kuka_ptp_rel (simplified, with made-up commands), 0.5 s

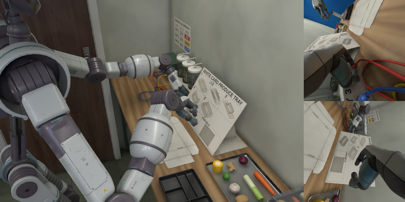R joints 19 42 -9 127 24 -65 -29, 635 -318 998, 53 -43 -73, 67 74 5, 16, tips 24 33 134, 26 84 135, 9 54 93. L joints 66 12 -35 41 83 -72 -126, 895 64 841, 49 -27 -83, 45 89 -3, 4, tips 28 -40 133, 27 -73 135, 9 -56 78. Torso joints 539. Base. Camera -82 -1052 1730, 46 71 -53, 82 -57 -6

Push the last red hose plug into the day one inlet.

R: PTP_REL {A1 0.06, A2 -0.02, A3 -0.05, A4 -0.17, A5 0.05, A6 0.06, A7 -0.05}
R: GRIP(15.8)
L: PTP_REL {A1 2.73, A2 -2.40, A3 0.20, A4 -6.42, A5 0.11, A6 0.23, A7 -2.94}
L: GRIP(0.0)
